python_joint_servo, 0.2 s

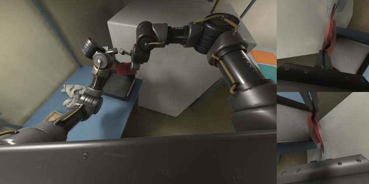R joints 95 8 -96 97 -71 -32 90, 619 6 252, 61 18 -77, 80 -14 59, 7. L joints 43 -1 -23 99 67 -115 -139, 643 125 248, 49 -37 -79, -80 15 -58, 4. Torso joints 839. Base. Head -3 57. Camera 120 -2 672, 54 -3 -84, -5 -100 0
right.servo_j([1.667, 0.137, -1.670, 1.685, -1.237, -0.564, 1.571])
right.gripper.move(0.007)
left.servo_j([0.756, -0.020, -0.409, 1.726, 1.163, -2.012, -2.421])
left.gripper.move(0.004)
torso.move(0.839)
base.move(0.000, 0.000, 0.000)
head.move(-0.051, 1.001)

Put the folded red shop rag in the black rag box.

right.servo_j([1.683, 0.009, -1.701, 1.535, -1.247, -0.522, 1.650])
right.gripper.move(0.008)
left.servo_j([0.770, -0.060, -0.215, 1.640, 1.048, -2.010, -2.567])
left.gripper.move(0.002)
